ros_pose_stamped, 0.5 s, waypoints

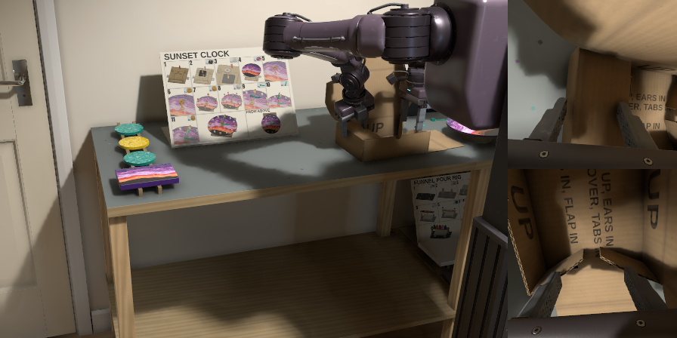R 539 -125 75, 0 0 -100, 100 5 0, 74. L 539 73 71, 36 -26 -90, 6 -95 29, 60. Base. Camera -997 885 695, 87 -28 -41, -30 -95 2
right_pose: {position: {x: 0.5386, y: -0.1246, z: 0.0753}, orientation: {x: -0.690, y: -0.724, z: -0.001, w: 0.000}}
right_gripper: {position: 0.0744}
left_pose: {position: {x: 0.5385, y: 0.0731, z: 0.0713}, orientation: {x: 0.972, y: 0.055, z: 0.178, w: 0.142}}
left_gripper: {position: 0.0597}
base: {forward: 0.0000, left: 0.0000, turn_left: 0.000}

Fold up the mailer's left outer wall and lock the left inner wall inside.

right_pose: {position: {x: 0.5369, y: -0.1258, z: 0.0657}, orientation: {x: -0.690, y: -0.724, z: 0.001, w: 0.001}}
right_gripper: {position: 0.0743}
left_pose: {position: {x: 0.5386, y: 0.0807, z: 0.0385}, orientation: {x: 0.984, y: 0.030, z: 0.175, w: -0.002}}
left_gripper: {position: 0.0198}
base: {forward: 0.0000, left: -0.0001, turn_left: 0.000}
